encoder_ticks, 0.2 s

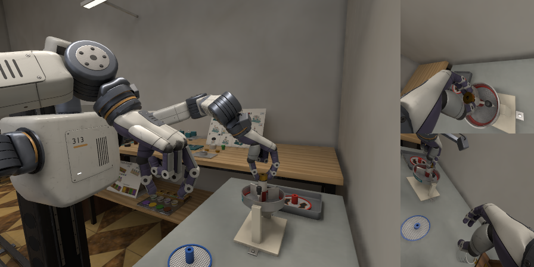R joints 114 55 -89 117 -96 78 -131, 512 -178 251, 0 0 -100, 96 26 0, 39, tips 15 20 124, 24 74 125, 6 74 125, -10 40 66, -22 39 59. L joints 108 23 -101 85 70 -88 92, 653 112 181, 1 -1 -100, -86 -50 0, 21, tips 15 -29 124, 24 -64 125, 6 -66 125, -10 -40 62, -21 -39 56. Torso joints 565. Base. Camera 685 -458 393, -36 92 -15, 93 35 -4
3343,2673,1041,3376,959,2931,559,39,15,20,124,24,74,125,6,74,125,-10,40,66,-22,39,59,3275,2313,902,3013,2839,1046,3089,21,15,-29,124,24,-64,125,6,-66,125,-10,-40,62,-21,-39,56,565,0,0,2048

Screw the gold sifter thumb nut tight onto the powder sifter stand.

3342,2672,1041,3375,958,2931,560,38,15,20,124,24,74,125,6,74,125,-10,40,65,-21,39,58,3268,2351,915,3043,2831,1111,2984,6,16,-54,115,22,-52,121,5,-53,120,-10,-40,59,-21,-39,54,565,0,0,2048
